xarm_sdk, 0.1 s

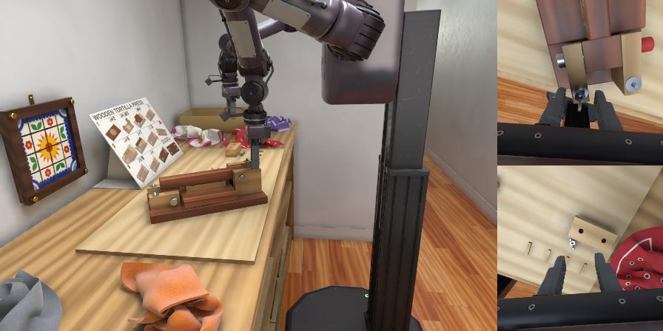R 496 -333 1009, 0 0 -100, 47 -88 0, 38. L 334 112 951, 3 0 -100, 22 -98 0, 38. Base. Camera 176 1091 1279, 17 -93 -32, -99 -16 -4
right.set_servo_cartesian([495.8, -333.2, 1008.8, -179.7, 0.0, 28.0])
right.set_gripper_position(297)
left.set_servo_cartesian([333.6, 112.2, 950.7, 179.8, -2.0, 12.6])
left.set_gripper_position(293)
base.move(0.0, 0.0, 0.0)

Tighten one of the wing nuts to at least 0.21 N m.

right.set_servo_cartesian([495.6, -333.1, 1009.0, -179.8, 0.0, 27.9])
left.set_servo_cartesian([333.0, 111.6, 950.4, 179.9, -2.0, 12.6])
left.set_gripper_position(292)
base.move(0.0, -0.1, 0.0)
